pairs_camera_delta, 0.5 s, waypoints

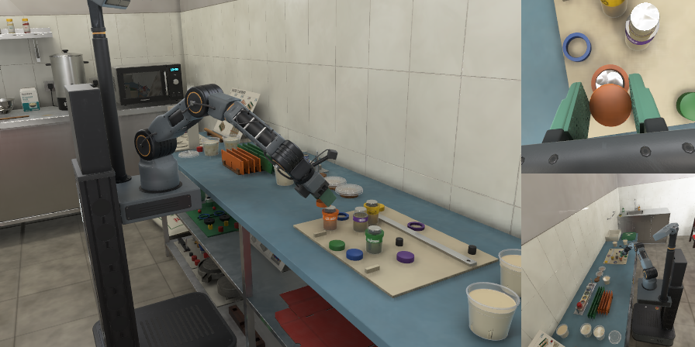R 193 71 1348, 63 63 46, 39 25 -89, 43. Base. Camera 1390, -4 -95 -30

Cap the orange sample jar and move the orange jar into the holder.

position x=+22 y=+16 z=+15 rotation rx=+0.0 ry=+0.0 rz=+0.0 grip=-10 | base forward=+0 left=+0 turn_left=+0.0
